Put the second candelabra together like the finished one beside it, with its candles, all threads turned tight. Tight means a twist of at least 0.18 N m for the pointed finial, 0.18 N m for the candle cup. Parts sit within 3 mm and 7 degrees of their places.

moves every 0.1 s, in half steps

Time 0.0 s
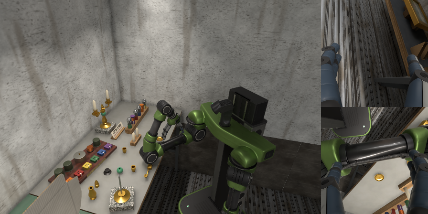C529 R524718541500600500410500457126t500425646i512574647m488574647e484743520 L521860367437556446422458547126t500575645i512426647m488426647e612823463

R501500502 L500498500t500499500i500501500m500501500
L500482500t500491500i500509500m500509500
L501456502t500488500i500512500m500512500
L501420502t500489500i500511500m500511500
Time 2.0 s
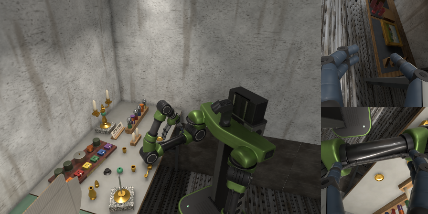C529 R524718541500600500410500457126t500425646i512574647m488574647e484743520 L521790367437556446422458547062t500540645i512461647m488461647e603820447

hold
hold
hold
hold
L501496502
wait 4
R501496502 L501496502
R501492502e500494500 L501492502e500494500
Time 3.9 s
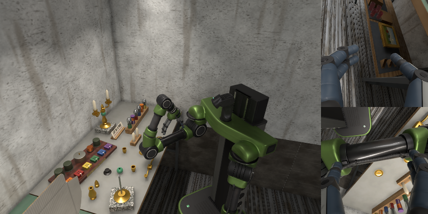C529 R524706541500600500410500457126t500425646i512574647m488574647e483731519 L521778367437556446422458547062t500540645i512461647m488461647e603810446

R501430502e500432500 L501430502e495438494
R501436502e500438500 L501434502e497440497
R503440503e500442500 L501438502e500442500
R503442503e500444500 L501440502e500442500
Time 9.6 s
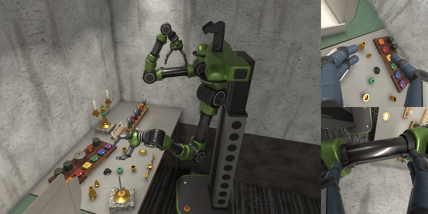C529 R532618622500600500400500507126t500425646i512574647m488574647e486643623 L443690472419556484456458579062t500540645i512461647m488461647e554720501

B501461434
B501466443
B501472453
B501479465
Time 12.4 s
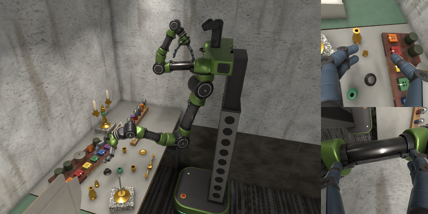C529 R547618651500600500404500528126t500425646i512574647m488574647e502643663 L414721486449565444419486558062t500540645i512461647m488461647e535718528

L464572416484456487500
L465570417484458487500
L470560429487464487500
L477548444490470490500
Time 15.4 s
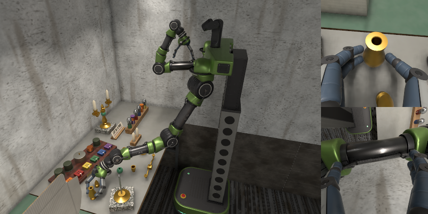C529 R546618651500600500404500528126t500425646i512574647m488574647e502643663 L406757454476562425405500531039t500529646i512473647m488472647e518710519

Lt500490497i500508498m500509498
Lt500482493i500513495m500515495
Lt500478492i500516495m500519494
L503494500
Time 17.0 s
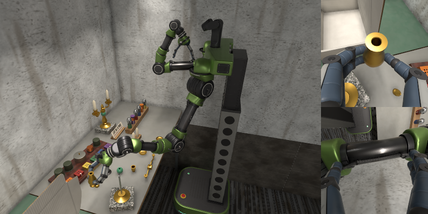C529 R546618651500600500404500528126t500425646i512574647m488574647e502643663 L419712440452562438421500561034t500526644i512476646m488474646e525711509

L615402498500542500500
L626428515498540501500
L617456526500532500500
L595476528500524500500
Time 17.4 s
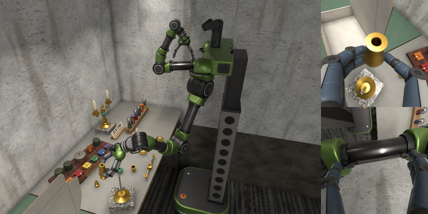C529 R547618651500600500404500528126t500425646i512574647m488574647e502643663 L436699441439561450436500577034t500526644i512476646m488474646e533713506

L562488522
hold
hold
L507498502500502500500
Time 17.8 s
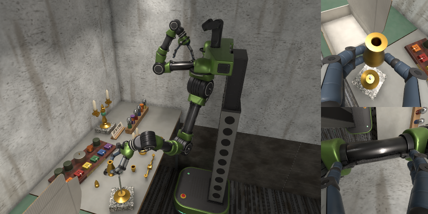C529 R546618651500600500404500528126t500425646i512574647m488574647e502643663 L443698443436561453441500581034t500526644i512476646m488474646e536714507

hold
hold
hold
L516502510
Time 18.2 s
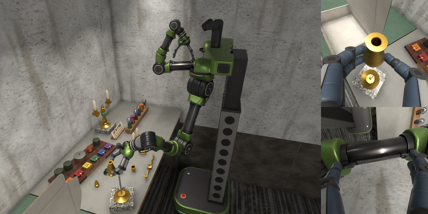C529 R546618651500600500404500528126t500425646i512574647m488574647e502643663 L443698443436561454441500581034t500526644i512476646m488474646e537714507

L527508520502498499500
L537514526
L541516528502500496500
L536518525
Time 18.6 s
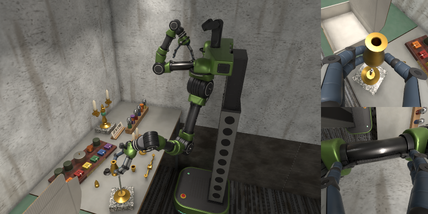C529 R546618651500600500404500528126t500425646i512574647m488574647e502643663 L447701446437562454441500581034t500526644i512476646m488474646e540716510

L528518518
L516514510
hold
L505500503
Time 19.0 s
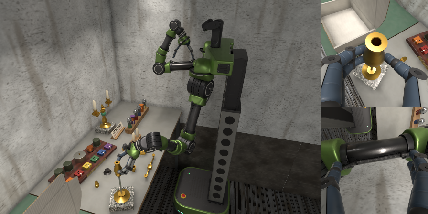C529 R546618651500600500404500528126t500425646i512574647m488574647e502643663 L450703448437563455441500581034t500526644i512476646m488474646e542718512

hold
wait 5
L504496505
hold
hold
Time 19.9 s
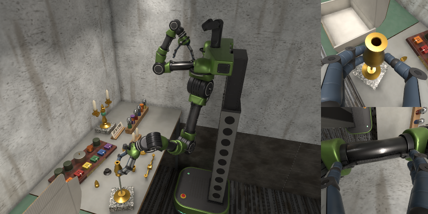C529 R546618651500600500404500528126t500425646i512574647m488574647e502643663 L451704448437563455441500581034t500526644i512476646m488474646e543718513

L504494502
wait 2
L503496500
L502496499
hold
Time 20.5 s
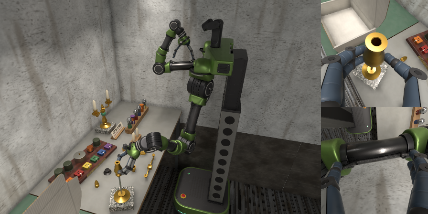C529 R546618651500600500404500528126t500425646i512574647m488574647e502643663 L451704448437563455441500581034t500526644i512476646m488474646e543718513

L501498502
L503502503
L503508503
L504514502
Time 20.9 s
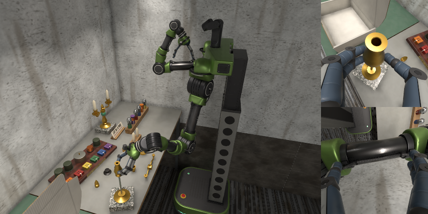C529 R546618651500600500404500528126t500425646i512574647m488574647e502643663 L450705448437563455441500581034t500526644i512476646m488474646e543718513

L504522502
L504528502
L504534502
L504550502
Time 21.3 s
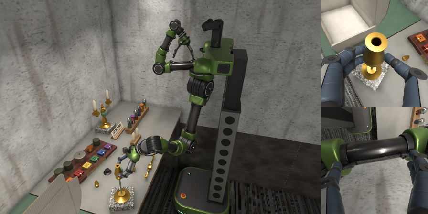C529 R546618651500600500404500528126t500425646i512574647m488574647e502643663 L450710448437563455441500581034t500526644i512476646m488474646e544719515

L504570502
L504586502
L503594503t500477492m500523492
L503598503
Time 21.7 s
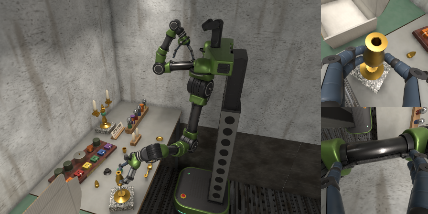C529 R546618651500600500404500528126t500425646i512574647m488574647e502643663 L450723448437563455441500581034t500526644i512476646m488474646e548720519

L503596503
L504586502
L504572502
L504556502
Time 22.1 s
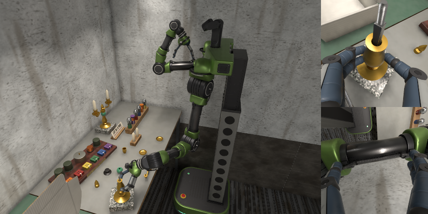C529 R546618651500600500404500528126t500425646i512574647m488574647e502643663 L450737448437563455441500581034t500526644i512476646m488474646e551721522

L504540502
hold
L503510503
hold
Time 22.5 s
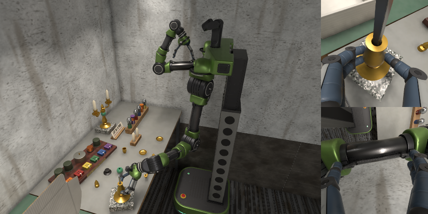C529 R546618651500600500404500528126t500425646i512574647m488574647e502643663 L451741448437563454441500581034t500526644i512476646m488474646e552721523

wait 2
L503498500t500488497i500510497m500512497
Lt500501500i500501500m500501500
Lt500501500i500499500m500499500
Lt500502500i500497500m500497500
Lt500503500i500496500m500496500
Lt500505500i500493500m500495500
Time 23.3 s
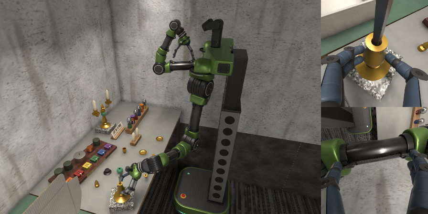C529 R547618651500600500404500528126t500425646i512574647m488574647e502643663 L451741448437563454441500581041t500529645i512473646m488470647e552721523

Lt500505501
Lt500503501
Lm500499500
hold
L509492508t500506500i500494500m500494500
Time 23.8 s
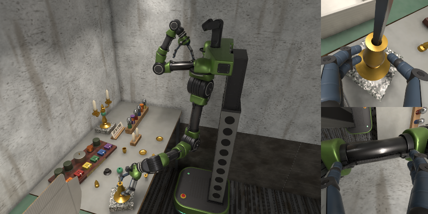C529 R547618651500600500404500528126t500425646i512574647m488574647e502643663 L451741448437563454441500581050t500534645i512467646m488467647e552721523

L525484518
L540474529
L550468536
L550468545t500496500i500503500m500503500
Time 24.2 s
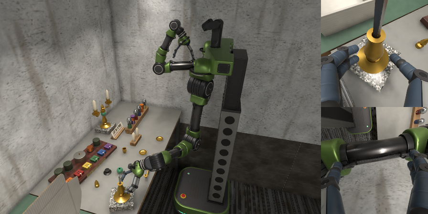C529 R546618651500600500404500528126t500425646i512574647m488574647e502643663 L455738451437563454441500581061t500539645i512462646m488462647e555722527

L546472556500504500500t500491499i500507499m500507499
L530486571502510499500t500497500i500503500m500503500
L508500589502518496500t500501500i500499500m500499500
L488516608503526495500m500498500
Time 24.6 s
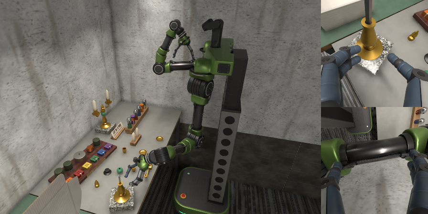C529 R547618651500600500404500528126t500425646i512574647m488574647e502643663 L460736461436564457444500583052t500535645i512466646m488465647e560723533

L473528621503530495500
L465534627505534493500t500501500
L462536630504534492500
L459536630504536492500
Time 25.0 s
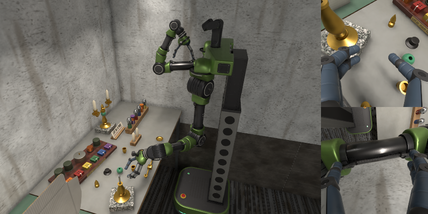C529 R547618651500600500404500528126t500425646i512574647m488574647e502643663 L455740480432567469459500591055t500537645i512464646m488464646e563723536

L459536627504534492500
L463534616503532495500
L471526594503526495500
L481518568503518497500
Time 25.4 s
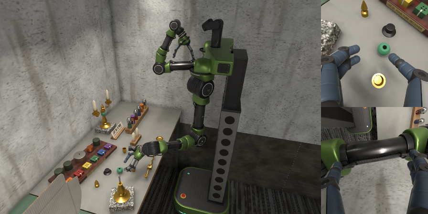C529 R547618651500600500404500528126t500425646i512574647m488574647e502643663 L449746498431570481474501597056t500537645i512464646m488464646e564723536

L491510539
hold
hold
L501498502500502500500
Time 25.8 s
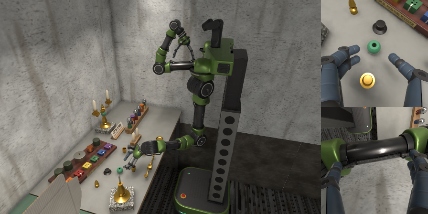C529 R547618651500600500404500528126t500425646i512574647m488574647e502643663 L447747503431570485478500598056t500537645i512464646m488464646e564723536

hold
hold
hold
L487518497
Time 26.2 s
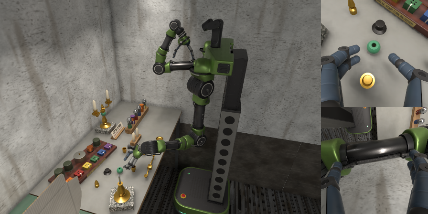C529 R547618651500600500404500528126t500425646i512574647m488574647e502643663 L447747503431571485479500598056t500537645i512464646m488464646e564723536

L474538493
L458554490
L454558488
L458550490
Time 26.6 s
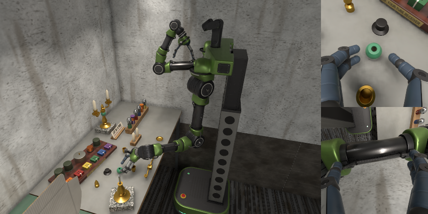C529 R546618651500600500404500528126t500425646i512574647m488574647e502643663 L441755502431571485479500598056t500537645i512464646m488464646e560723534

L468540493
L481524495
hold
hold
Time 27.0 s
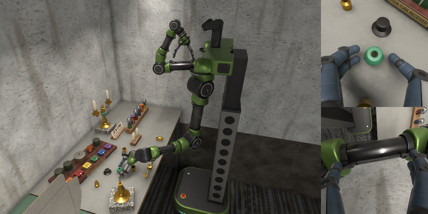C529 R547618651500600500404500528126t500425646i512574647m488574647e502643663 L438759501431571485479500598056t500537645i512464646m488464646e557722532

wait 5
L502500499
hold
hold
hold
Lt500492500i500508500m500508500
Lt500488500i500512500m500511500
Lt500488500i500512500m500512500
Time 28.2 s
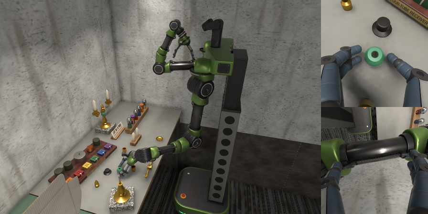C529 R547618651500600500404500528126t500425646i512574647m488574647e502643663 L438759501431570485479500598044t500531645i512470646m488469646e556722532

L501500502t500499500i500501500m500501500
Lt500497499i500501500m500502500
Lt500492497i500505498m500506498
Lt500484495i500512497m500512497
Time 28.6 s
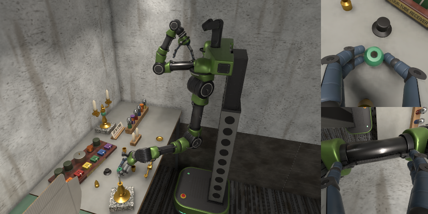C529 R547618651500600500404500528126t500425646i512574647m488574647e502643663 L438759501431571485479500598035t500525645i512474646m488473646e556722532

hold
L502490499m500512498
L500470497
L497446487500496500500t500490497i500509498m500510498
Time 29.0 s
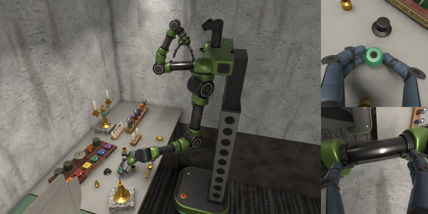C529 R547618651500600500404500528126t500425646i512574647m488574647e502643663 L438759501431571485479500598032t500524644i512475646m488474646e556722532

L491422474500492500500t500493498i500507499m500509498
L486404457500488500500
L481390446500486500500t500491498i500508498m500510498
L478382438500484500500t500489497i500509497m500511497
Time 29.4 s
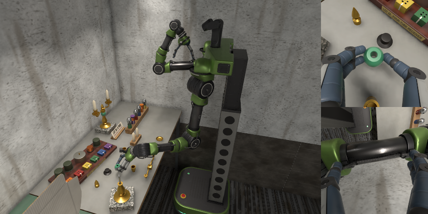C529 R547618651500600500404500528126t500425646i512574647m488574647e502643663 L436746496432571482474500597033t500524644i512475646m488474646e553722530

L478378435500482500500t500487496i500510497m500512497
L477376434500482500500
L477376431500482500500t500486496
L480378428500482500500
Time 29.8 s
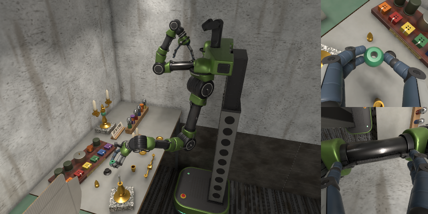C529 R546618651500600500404500528126t500425646i512574647m488574647e502643663 L432728485434571476466500594032t500524644i512476646m488474646e543720524

L485380425500480500500
L497388417500480500500
L509398407498478501500
L527414397498478501500
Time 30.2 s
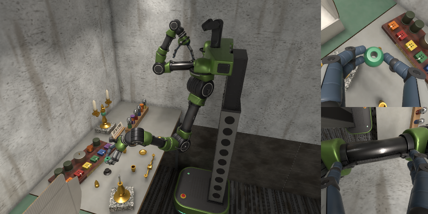C529 R546618651500600500404500528126t500425646i512574647m488574647e502643663 L430711473437571469456500590032t500524644i512476646m488474646e534716516

L543434389498478501500
L558454388500478500500
L568472387500480500500
L568484400500482500500
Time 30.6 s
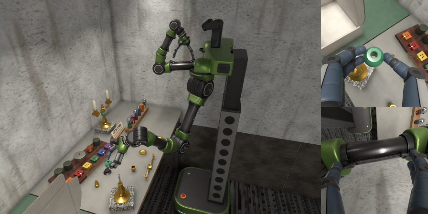C529 R547618651500600500404500528126t500425646i512574647m488574647e502643663 L437702456440571462446500584032t500524644i512476646m488474646e532713508

L559492418500486500500
L542496444
L526496468
hold
